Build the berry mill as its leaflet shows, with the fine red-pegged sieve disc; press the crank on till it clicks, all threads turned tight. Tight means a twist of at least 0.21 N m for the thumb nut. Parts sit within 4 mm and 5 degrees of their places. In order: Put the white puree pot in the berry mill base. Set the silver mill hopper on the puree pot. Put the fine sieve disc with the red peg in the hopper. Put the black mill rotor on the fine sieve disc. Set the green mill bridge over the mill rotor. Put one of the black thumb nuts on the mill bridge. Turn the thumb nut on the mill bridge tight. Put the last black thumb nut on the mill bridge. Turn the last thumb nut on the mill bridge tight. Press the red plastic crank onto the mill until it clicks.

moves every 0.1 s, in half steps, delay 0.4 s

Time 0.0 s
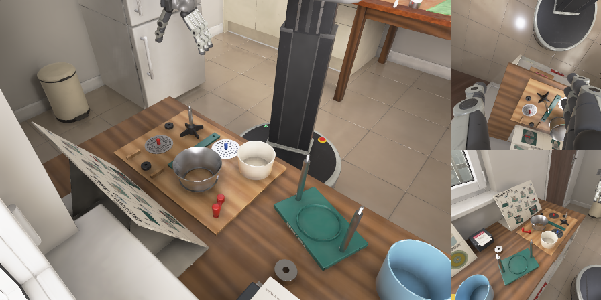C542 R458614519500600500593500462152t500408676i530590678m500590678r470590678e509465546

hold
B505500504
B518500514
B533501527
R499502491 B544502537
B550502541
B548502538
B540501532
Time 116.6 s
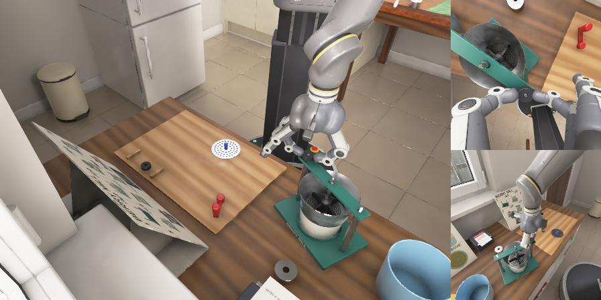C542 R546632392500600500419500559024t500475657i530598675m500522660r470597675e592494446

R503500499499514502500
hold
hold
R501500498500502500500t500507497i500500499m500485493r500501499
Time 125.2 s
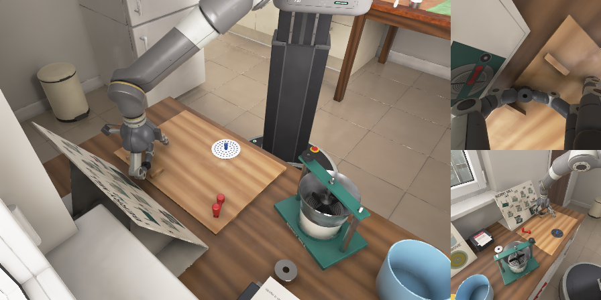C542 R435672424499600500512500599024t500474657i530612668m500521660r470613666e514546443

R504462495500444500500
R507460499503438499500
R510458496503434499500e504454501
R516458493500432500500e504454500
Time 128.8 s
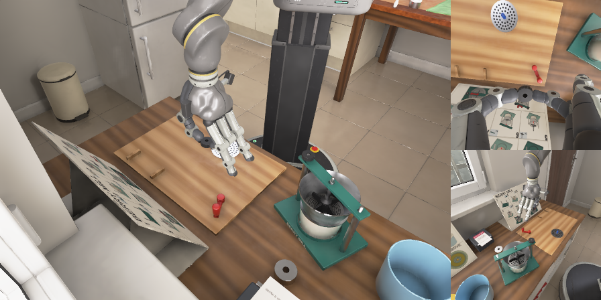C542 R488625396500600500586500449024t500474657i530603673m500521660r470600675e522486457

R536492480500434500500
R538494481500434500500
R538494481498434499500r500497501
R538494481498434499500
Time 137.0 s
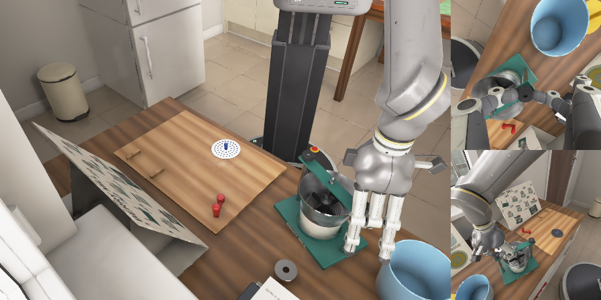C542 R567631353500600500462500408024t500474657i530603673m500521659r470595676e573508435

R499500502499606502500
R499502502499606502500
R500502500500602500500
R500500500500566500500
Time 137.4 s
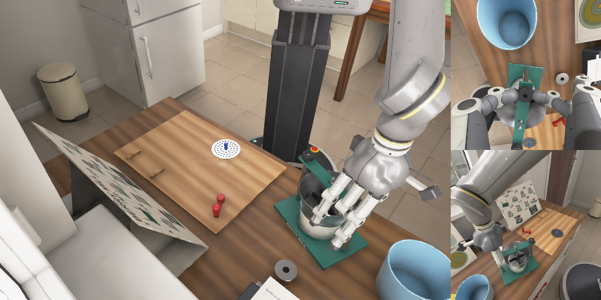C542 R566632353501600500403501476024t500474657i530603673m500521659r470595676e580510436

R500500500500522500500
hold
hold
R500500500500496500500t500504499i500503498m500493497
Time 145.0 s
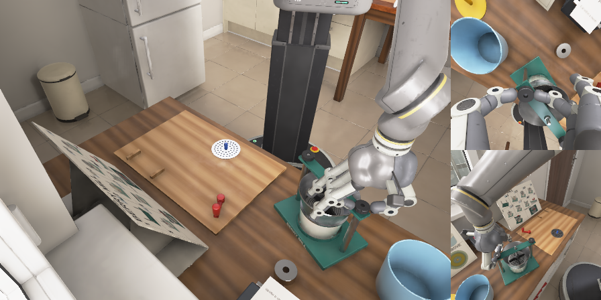C542 R567632353500600500400500498031t500471658i530594676m500525660r470599675e581510436

R499500502500394500500i500516490r500514490
R500500500500394500500i500512491r500512490
R500498500502394501500i500510492r500509493
R498500499502394501500r500506495
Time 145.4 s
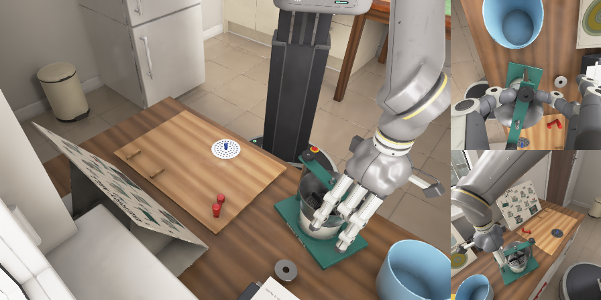C542 R567632354500600500434500425034t500470658i530610668m500527660r470611668e574508436

R498500499501394498500i500504497
R500500500501396498500
R500500500500394500500r500502498
R502500501500394500500
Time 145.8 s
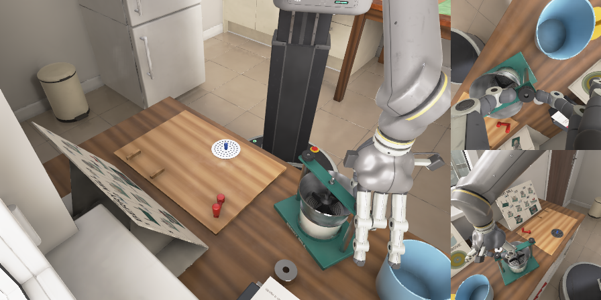C542 R567632353499600500512500401033t500470658i530623658m500527660r470624657e567507435

R499500502500394500500
R497500501500394500500
R500500500500394500500
R500500500500396500500
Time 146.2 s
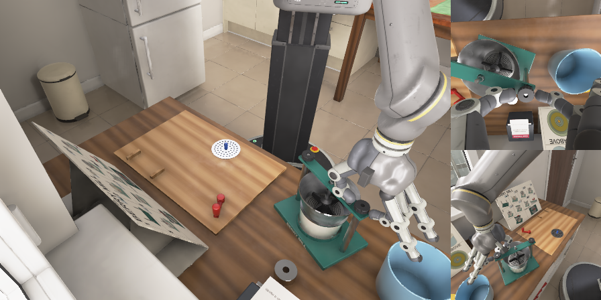C542 R567632353500600500581500441033t500470658i530625657m500527660r470622659e560507435

R500500500500398500500
R500500500500398500500
R500500500500398500500
R500500500500402500500e471512501
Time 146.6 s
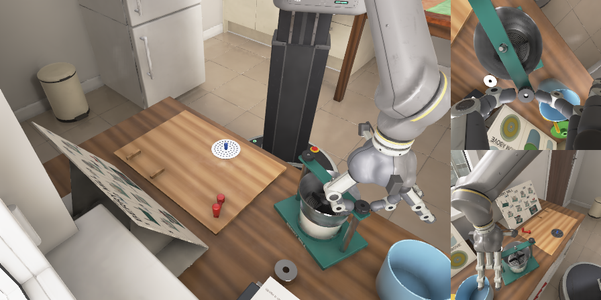C542 R567632354500600500596500530033t500470658i530625657m500527660r470622659e553508435

R500500500500434500500
Re487506501
R502500501500498500500
hold
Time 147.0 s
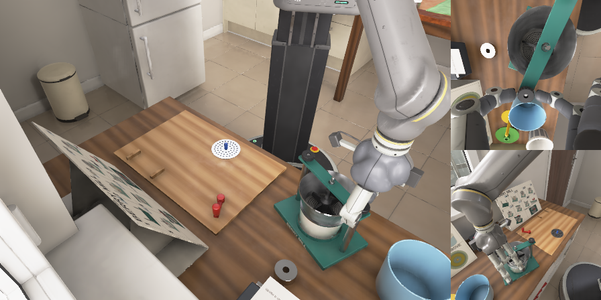C542 R567632353500600500550500587033t500470658i530625657m500527660r470622659e548510435

Rt500503500m500497500r500502498
R500500500500504500500t500505500m500495500
R500500500500506500500m500495500
R500500500500506500500t500504500m500495500
R500500500500508500500t500500499m500497498
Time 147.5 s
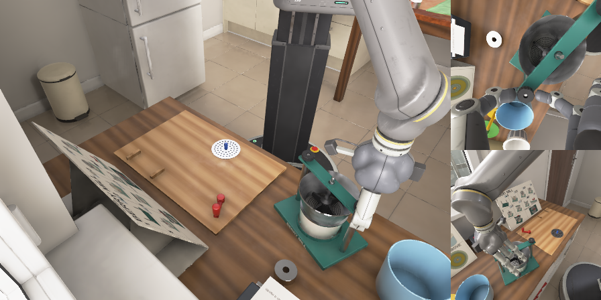C542 R567632354500600500546500589033t500471658i530625657m500527660r470622659e546511436

R500500500500518500500t500503498i500496503m500492496r500499500
R500500500500530500500t500505497i500492507m500488494r500495504
R498500499500556500500i500492507m500489495r500492506
R500498500500584500500t500507497i500492506m500488495r500494505
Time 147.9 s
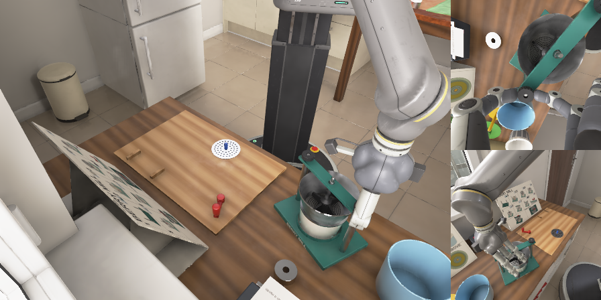C542 R567632353500600500550500586027t500474658i530625657m500524661r470622660e546511435

R498498499500598500500i500492506r500496503
R498498499500600500500i500493505r500498501
R498498499500600500500i500492505
R498498499500604500500
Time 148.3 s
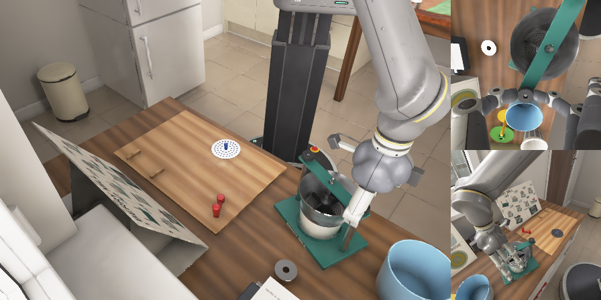C542 R567632354500600500576500565025t500474657i530618663m500523660r470612668e549510435

R498498499500606500500t500506498i500494504r500496502
R498498499500604500500i500494503r500495503
R499498502500604500500r500494503
R499498502500606500500i500497501r500495503
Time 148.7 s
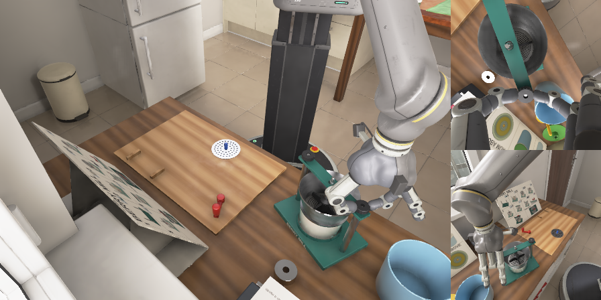C542 R567632353500600500600500492025t500474657i530608670m500523660r470608670e554509435

R497498501500606500500i500496502r500496502
R497498501500604500500i500495502r500496502
R499498502500604500500
R499498502500604500500
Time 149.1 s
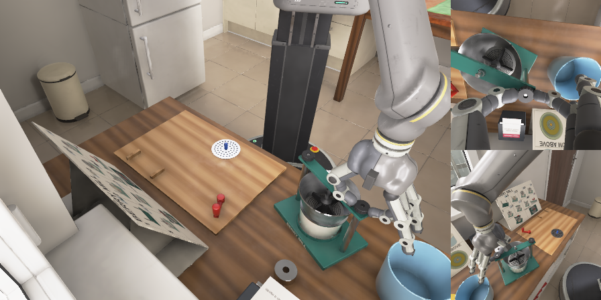C542 R567632353500600500562500422025t500474657i530601674m500523660r470603673e560507435

R499498502500606500500i500498501r500497501
R499498502500606500500
R499498502500604500500
R499498502500604500500r500498501
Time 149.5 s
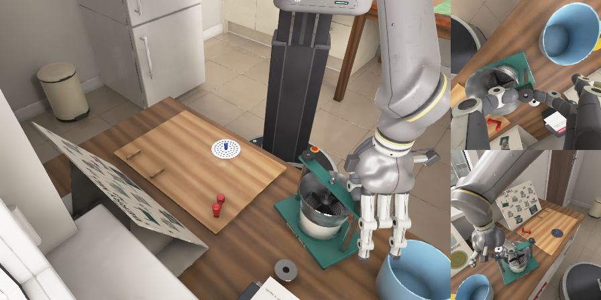C542 R567632353500600500485500401025t500474657i530596676m500523660r470599675e567507435

R499498502500604500500
R499498502500604500500
R499498502500606500500
R500498500499606502500
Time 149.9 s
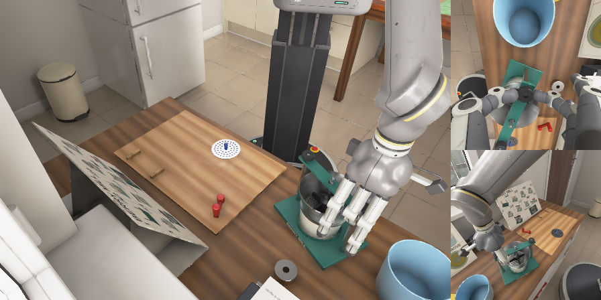C542 R567632353500600500412500452025t500474658i530594676m500522660r470596676e574508435

R500498500499576502500
R500498500498532499500
hold
hold
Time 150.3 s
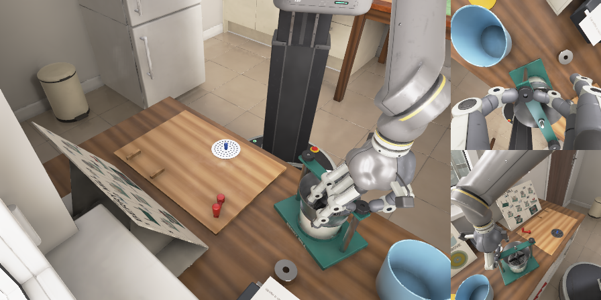C542 R567632353500600501402500522025t500474658i530594676m500522660r470595677e581511436

hold
hold
hold
R499496502
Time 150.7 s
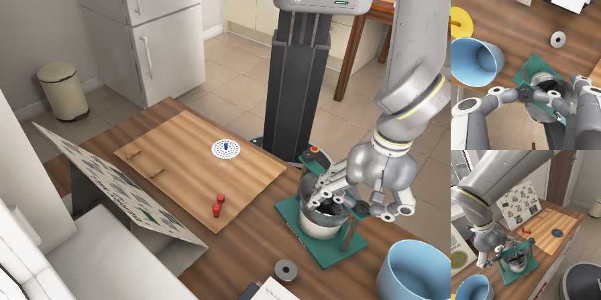C542 R567632353500600500411500545025t500474658i530594677m500522660r470594677e582511436

hold
hold
R500496500500498500500t500505498m500492497
R500496500500492500500t500501499m500497499
R500498500500484500500t500499500m500501500
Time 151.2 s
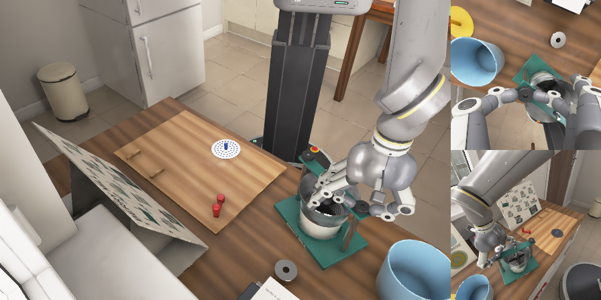C542 R567632353500600500410500544025t500474658i530594677m500522660r470594677e582510436

R500498500500472500500t500497500m500502500
R499498502500440500500t500496500m500503499
R499500502500408500500m500503499
R500500500500396500500t500498500i500502499r500502499
R500500500500394500500i500516492m500502500r500516491
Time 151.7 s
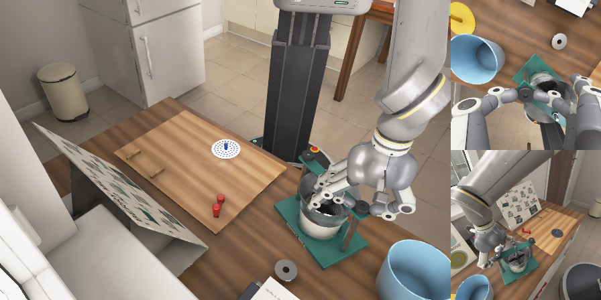C542 R567632353500600500405500532028t500473658i530594677m500524661r470594677e581510436

R500500500500392500500i500517491r500517491
R499500502500394500500i500516490r500516490
R499498502500394500500i500513491r500516489
R500498500500394500500i500513490r500513490
